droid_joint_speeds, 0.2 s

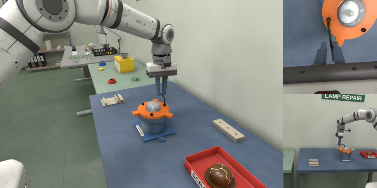R joints -22 44 65 0 71 -58, 678 247 132, -1 -1 -100, -98 18 1, 14. Torso joints 433. Camera 385 -311 419, 31 85 -42, 93 -36 -4

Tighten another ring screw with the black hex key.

[0.02, -0.05, 0.09, -0.09, -0.01, -0.06, 0.85, 0.000]
